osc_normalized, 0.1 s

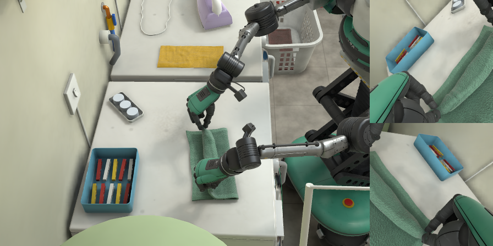R 666 47 53, -1 0 -100, 100 7 -1, 0, tips 16 39 125, 16 54 126, 6 45 63, -10 43 56, -22 42 51. L 722 262 51, -1 0 -100, -81 59 0, 0, tips 16 -39 123, 17 -55 124, 7 -45 62, -10 -43 56, -22 -42 51. Camera 965 990 1166, -17 -65 -74, -95 32 -7

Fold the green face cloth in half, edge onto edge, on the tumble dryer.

[0.011, -0.002, -0.015, 0.000, 0.000, 0.000, 0.99, 0.000, 0.000, 0.000, 0.000, 0.000, 0.000, 0.000, 0.000, 0.000, 0.000, 0.000, 0.000, 0.000, 0.000, 0.000, 0.011, 0.002, -0.020, 0.000, 0.000, 0.000, 1.00, 0.000, 0.000, 0.000, 0.000, 0.000, 0.000, 0.000, 0.000, 0.000, 0.000, 0.000, 0.000, 0.000, 0.000, 0.000]
